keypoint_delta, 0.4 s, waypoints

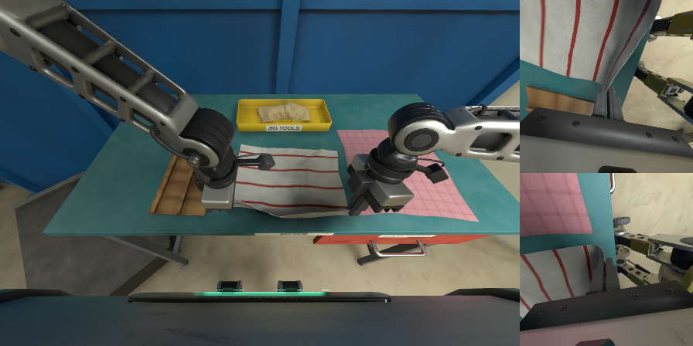R 216 375 160, -5 98 -18, 10 -17 -98, 2. L -72 372 181, 0 100 5, -2 5 -100, 2. Base. Head 0 55. Camera 1298, 0 82 57, 100 0 0

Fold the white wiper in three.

R500486552507499480504492472 L504488563501495457502502448 B500500500
